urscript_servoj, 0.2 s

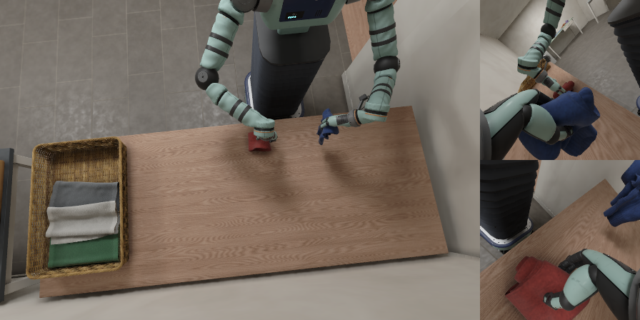R joints 54 44 -55 87 101 -94 -13, 479 -183 52, -1 -43 -90, 3 90 -43, 37, tips 12 15 104, 18 64 106, 3 65 105. L joints 47 27 -22 90 111 -107 -12, 485 71 166, -1 -10 -100, 2 100 -10, 13, tips 13 -26 104, 18 -51 105, 4 -53 105. Torso joints 284. Base. Camera 792 -304 1186, -20 1 -98, 10 99 -1
servoj([0.9466, 0.7637, -0.9539, 1.5253, 1.7548, -1.6417, -0.2195]) # right
rq_move(137) # right
set_thumb([0.012, 0.015, 0.104]) # right
set_index([0.018, 0.064, 0.106]) # right
set_middle([0.003, 0.065, 0.105]) # right
servoj([0.8272, 0.4657, -0.3829, 1.5730, 1.9369, -1.8706, -0.2066]) # left
rq_move(213) # left
set_thumb([0.013, -0.026, 0.104]) # left
set_index([0.018, -0.051, 0.105]) # left
set_middle([0.004, -0.053, 0.105]) # left
set_torso([0.284])
set_base([0.000, 0.000, 0.0000])

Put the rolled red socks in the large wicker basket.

servoj([0.9247, 0.7939, -0.8981, 1.5570, 1.8039, -1.6000, -0.2677]) # right
rq_move(111) # right
set_thumb([0.012, 0.009, 0.104]) # right
set_index([0.018, 0.070, 0.106]) # right
set_middle([0.003, 0.071, 0.105]) # right
rq_move(254) # left
set_thumb([0.014, -0.037, 0.101]) # left
set_index([0.017, -0.044, 0.103]) # left
set_middle([0.004, -0.049, 0.104]) # left
